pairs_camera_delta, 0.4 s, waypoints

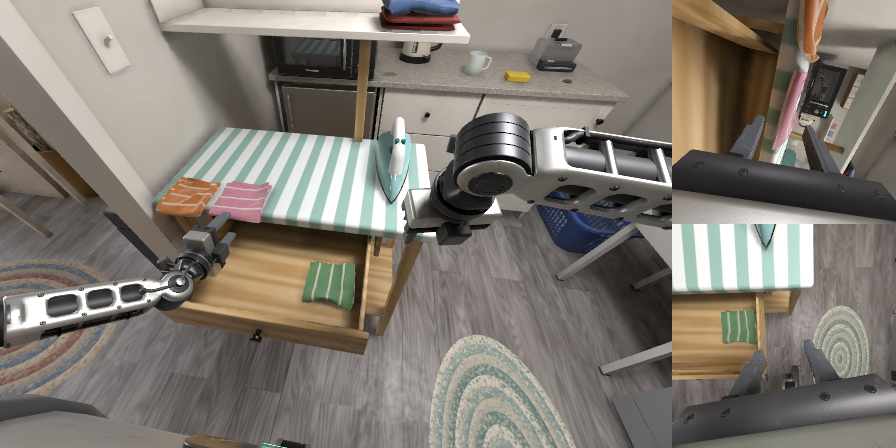R 156 20 431, 4 40 91, 100 -6 -2, 54. L -278 7 643, 16 -57 80, 4 -81 -59, 54. Base. Head 9 49. Camera 1354, 0 -66 -75

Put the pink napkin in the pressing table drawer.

L: position x=+9 y=-38 z=+27 rotation rx=+0.4 ry=+0.3 rz=-0.4
